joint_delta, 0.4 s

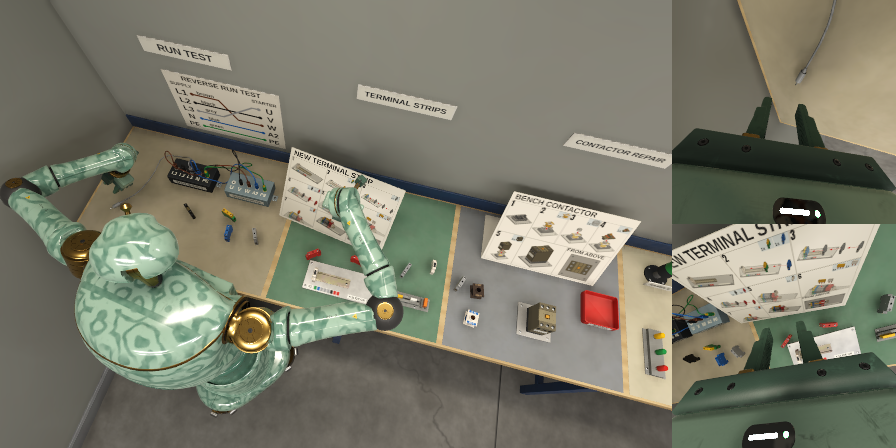R joints 109 65 -92 112 -119 94 -160, 489 -293 314, 36 13 -93, 3 -99 -13, 34. L joints 74 80 -88 110 109 -128 63, 326 529 137, -25 49 -84, -30 -86 -41, 34. Torso joints 393. Base. Camera -46 -451 1415, 40 13 -91, 38 -92 4

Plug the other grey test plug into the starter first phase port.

R499500500500500499500500 L449421464235574583163500 B500500500
